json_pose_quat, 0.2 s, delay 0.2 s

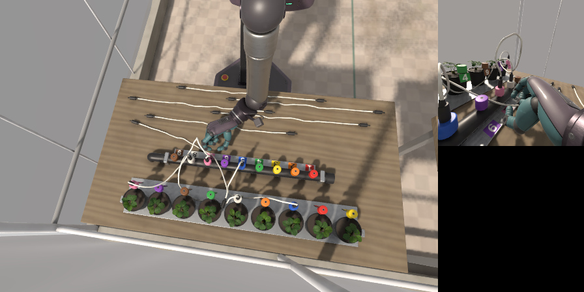R 610 -102 41, 68 -18 -71, 22 -87 44, 10, tips 18 29 106, 18 65 108, 6 43 74, -10 40 66, -21 39 60. Base. Camera 865 16 909, -30 -11 -95, -15 99 -7
{"arm": {"position": [0.610, -0.102, 0.041], "rotation": [0.170, 0.907, 0.187, 0.337], "gripper": 0.010, "thumb": [0.018, 0.029, 0.106], "index": [0.018, 0.065, 0.108], "middle": [0.006, 0.043, 0.074], "ring": [-0.010, 0.040, 0.066], "little": [-0.021, 0.039, 0.060]}, "base": [0.000, 0.000, 0.000]}

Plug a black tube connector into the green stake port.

{"arm": {"position": [0.621, -0.104, 0.029], "middle": [0.006, 0.044, 0.074], "ring": [-0.010, 0.040, 0.065]}}
